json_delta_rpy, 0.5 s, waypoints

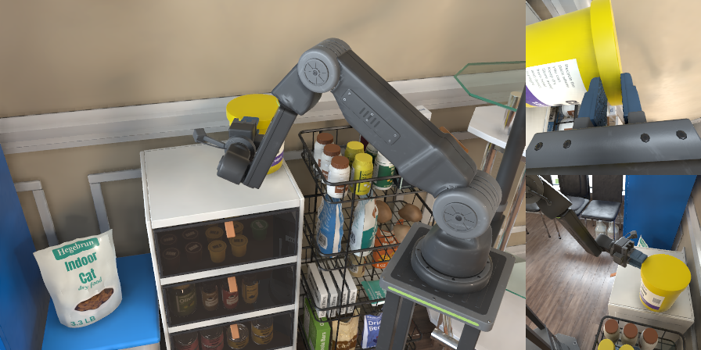R 532 -161 959, 37 -93 0, 0 0 100, 21. Camera -82 735 1553, 45 -70 -56, -84 -54 0

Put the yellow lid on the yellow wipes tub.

{"arm": {"position": {"x": 0.0, "y": 0.0, "z": -13.6}, "grip": 0.00}}
